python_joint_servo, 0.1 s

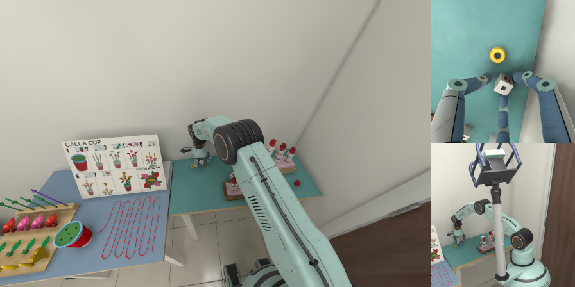R joints -20 54 67 -3 52 52, 577 215 825, -1 0 -100, 86 -51 0, 43, tips 0 -29 147, 26 14 147, -26 15 147. Torso joints 272. Base. Camera 53 199 1523, 69 -9 -72, -13 -99 0
arm.servo_j([-0.343, 0.945, 1.161, -0.061, 0.909, 0.910])
arm.gripper.move(0.043)
arm.move_thumb(0.000, -0.029, 0.147)
arm.move_index(0.026, 0.014, 0.147)
arm.move_middle(-0.026, 0.015, 0.147)
torso.move(0.272)
base.move(0.000, 0.000, 0.000)

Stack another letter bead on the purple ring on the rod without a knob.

arm.servo_j([-0.343, 0.945, 1.161, -0.060, 0.908, 0.910])
arm.gripper.move(0.038)
arm.move_thumb(0.000, -0.023, 0.147)
arm.move_index(0.020, 0.011, 0.147)
arm.move_middle(-0.020, 0.012, 0.147)
